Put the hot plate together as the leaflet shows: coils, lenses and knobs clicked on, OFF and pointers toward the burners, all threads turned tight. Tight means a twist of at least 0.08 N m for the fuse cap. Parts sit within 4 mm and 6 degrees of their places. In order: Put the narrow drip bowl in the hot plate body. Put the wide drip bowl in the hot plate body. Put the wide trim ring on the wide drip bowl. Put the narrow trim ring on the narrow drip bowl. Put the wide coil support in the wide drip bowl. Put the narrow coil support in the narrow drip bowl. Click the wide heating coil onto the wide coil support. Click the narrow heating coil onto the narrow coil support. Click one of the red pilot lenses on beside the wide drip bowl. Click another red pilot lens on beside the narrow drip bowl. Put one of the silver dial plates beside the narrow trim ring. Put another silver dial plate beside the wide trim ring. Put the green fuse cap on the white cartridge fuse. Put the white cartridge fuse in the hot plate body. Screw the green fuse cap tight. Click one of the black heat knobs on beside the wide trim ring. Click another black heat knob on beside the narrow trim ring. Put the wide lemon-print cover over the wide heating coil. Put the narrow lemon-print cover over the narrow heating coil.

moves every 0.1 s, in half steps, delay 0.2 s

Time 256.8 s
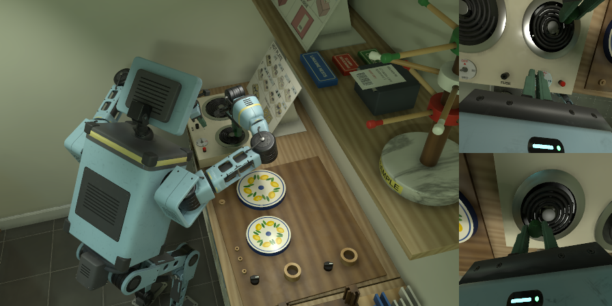C545 R485832617500600500444500583026e512786546 L447823623533594507521500402005e362782654

B512514513
B507508507
hold
hold
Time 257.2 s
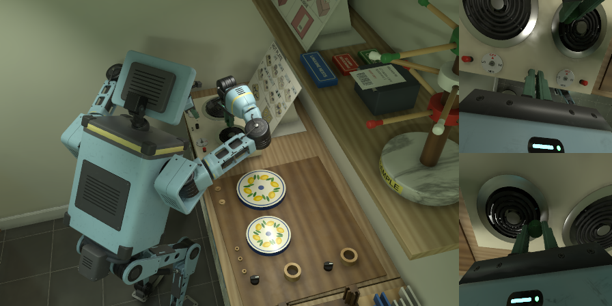C545 R478832630500600500440500580026e509786560 L440823635533594509525500403005e354782662

L497514495 B500500500
L493526497
L494522501
hold
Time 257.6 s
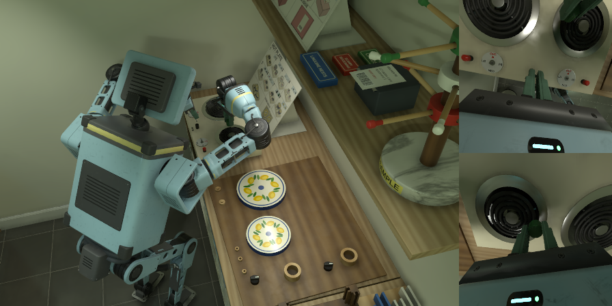C545 R478832630500600500440500580026e509786560 L439825634533594509525500403005e353784662

hold
hold
hold
hold
